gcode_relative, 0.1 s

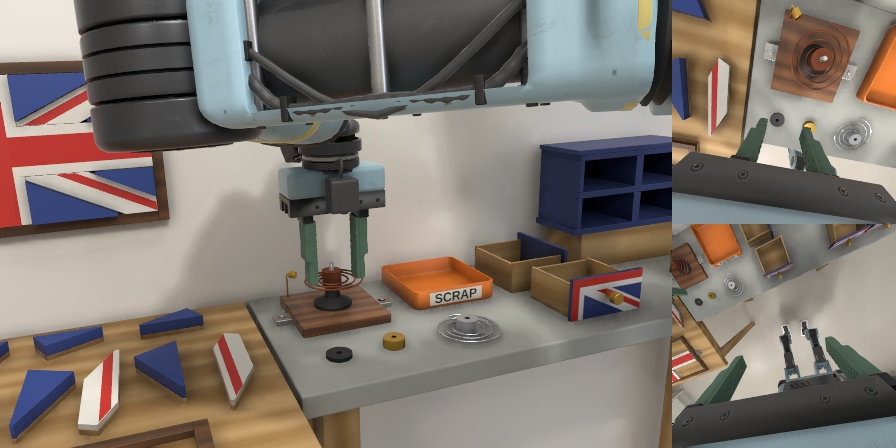R 361 60 376, 0 0 -100, 0 -100 0, 110. L 511 399 97, 1 0 -100, 16 -99 0, 46. Camera -129 503 317, 96 -16 -25, -17 -98 -4

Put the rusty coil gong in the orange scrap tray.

T2 G91 G1 X23.3 Y-2.4 Z3.1
